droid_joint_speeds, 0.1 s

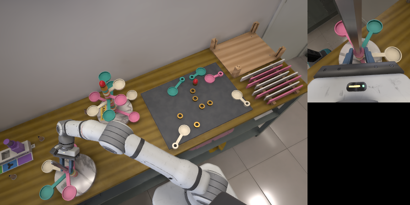R joints -42 59 70 47 71 53, 438 540 134, -57 42 -71, 59 81 1, 33. Torso joints 611. Base. Camera 33 199 1193, 46 -17 -87, -42 -91 -5

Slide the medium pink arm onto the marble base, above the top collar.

[0.00, 0.00, 0.00, 0.00, 0.00, 0.00, 0.59, 0.000, 0.000, 0.000, 0.00]
